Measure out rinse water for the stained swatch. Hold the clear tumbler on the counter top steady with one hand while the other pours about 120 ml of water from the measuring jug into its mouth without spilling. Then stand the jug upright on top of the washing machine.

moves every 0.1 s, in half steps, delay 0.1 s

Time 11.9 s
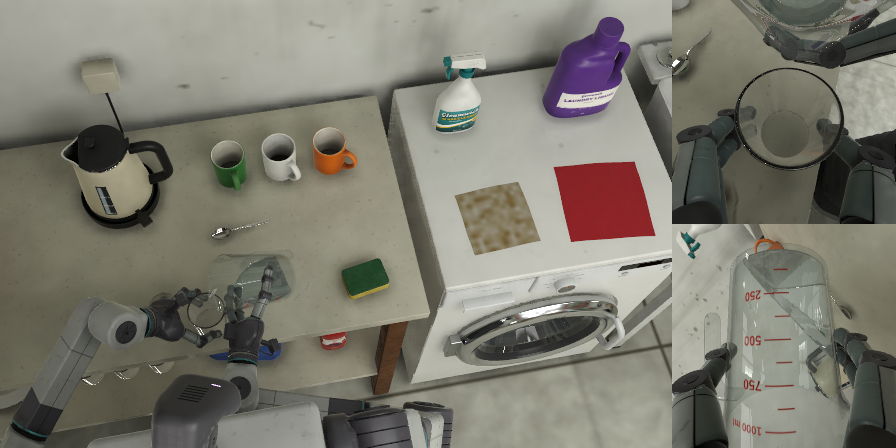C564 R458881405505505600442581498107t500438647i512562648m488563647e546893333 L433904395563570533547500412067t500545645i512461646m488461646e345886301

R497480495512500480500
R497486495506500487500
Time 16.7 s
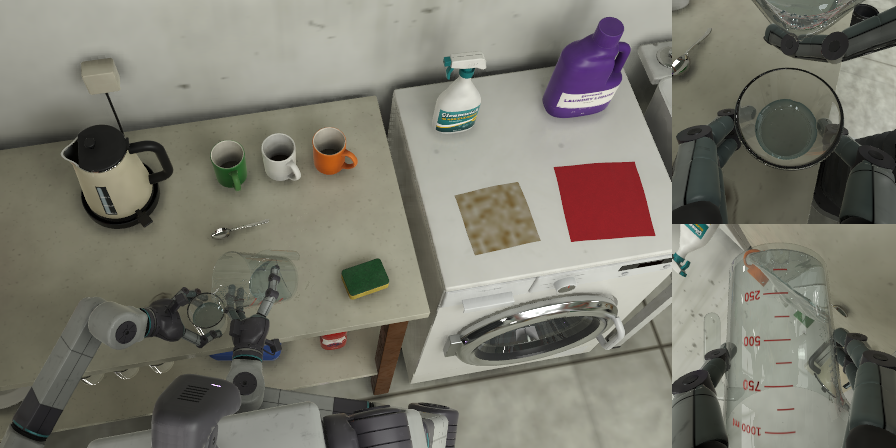C564 R460883406503513599430571493107t500437647i512561648m488562647e549892332 L433904395563570533547500412067t500545645i512461646m488461646e345886301

hold
hold
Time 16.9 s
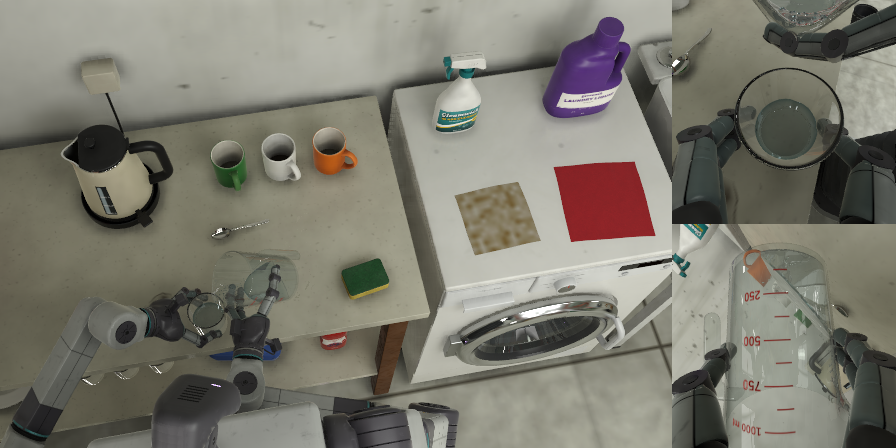C564 R460883406503513599430571493107t500437647i512561648m488562647e549892332 L433904395563570533547500412067t500545645i512461646m488461646e345886301

hold
hold
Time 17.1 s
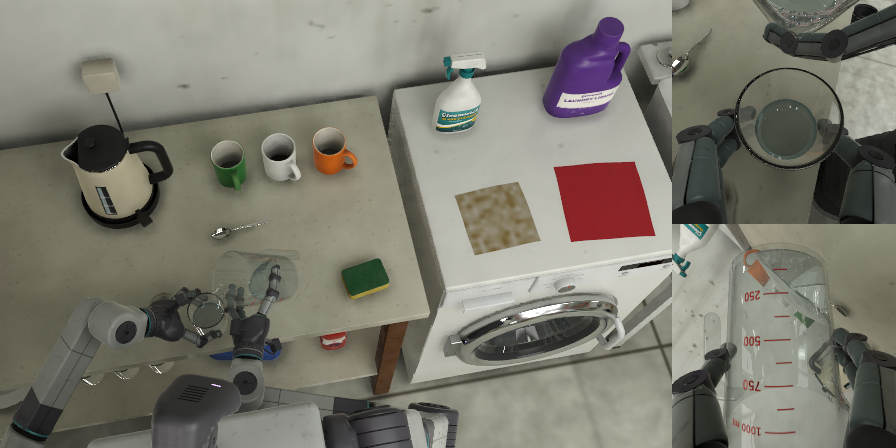C564 R460883406503513599430571493107t500437647i512561648m488562647e549892332 L433904395563570533547500412067t500545645i512461646m488461646e345886301

hold
hold
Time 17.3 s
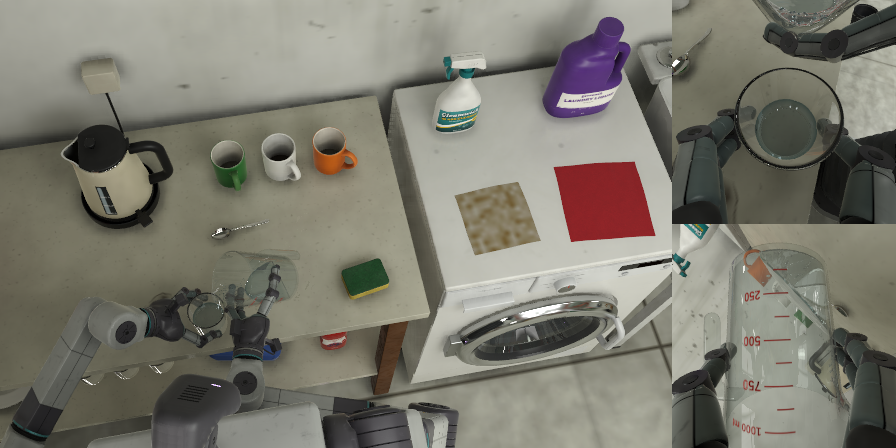C564 R460883406503513599430571493107t500437647i512561648m488562647e549892332 L433904395563570533547500412067t500545645i512461646m488461646e345886301

hold
hold
